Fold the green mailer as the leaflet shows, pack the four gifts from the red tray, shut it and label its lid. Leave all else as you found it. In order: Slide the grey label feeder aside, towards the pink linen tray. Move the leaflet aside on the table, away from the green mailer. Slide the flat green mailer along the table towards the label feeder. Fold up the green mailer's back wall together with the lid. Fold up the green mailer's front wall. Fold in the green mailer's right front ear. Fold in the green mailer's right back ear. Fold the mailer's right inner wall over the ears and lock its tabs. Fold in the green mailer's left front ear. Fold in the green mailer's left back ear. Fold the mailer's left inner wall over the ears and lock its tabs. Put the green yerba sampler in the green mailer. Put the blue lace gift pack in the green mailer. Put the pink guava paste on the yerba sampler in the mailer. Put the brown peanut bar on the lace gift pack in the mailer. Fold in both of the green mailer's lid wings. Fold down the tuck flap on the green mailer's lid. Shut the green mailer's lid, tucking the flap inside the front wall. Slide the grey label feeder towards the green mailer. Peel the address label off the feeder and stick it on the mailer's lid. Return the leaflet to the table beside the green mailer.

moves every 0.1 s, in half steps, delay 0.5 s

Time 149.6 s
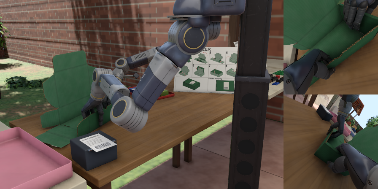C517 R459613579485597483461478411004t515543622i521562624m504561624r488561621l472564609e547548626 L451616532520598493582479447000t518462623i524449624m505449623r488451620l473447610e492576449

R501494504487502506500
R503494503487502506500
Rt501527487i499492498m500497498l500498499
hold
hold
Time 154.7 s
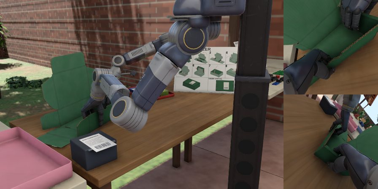C517 R459612578495600505459502409003t515540624i521559624m505558622r488558620l473563609e537535626 L451616532521598493582479447000t518462623i524449624m505449623r488451620l473447610e491576449

hold
hold
hold
R502504499 L509510498
R502500499 L509504498
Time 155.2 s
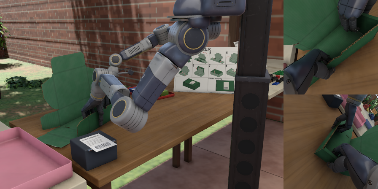C517 R459613578500599516458515411003t515540624i521559624m504558622r488557619l473563609e531528624 L451616532521598493582479447000t518462623i524449624m505449623r488451620l473447610e491576449

hold
L506504498
hold
hold
B500500499
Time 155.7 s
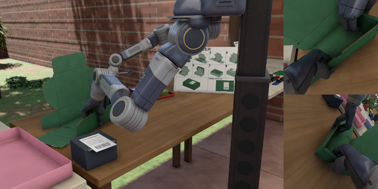C517 R459612578500599517458515411004t515540624i521559624m504558622r488557619l473563609e531528624 L452616532521598493582479447000t518461623i524449624m505449623r488450620l473447610e491576449

B503498489
B507495472
B511492455
B514490445
B515489441
B514489445
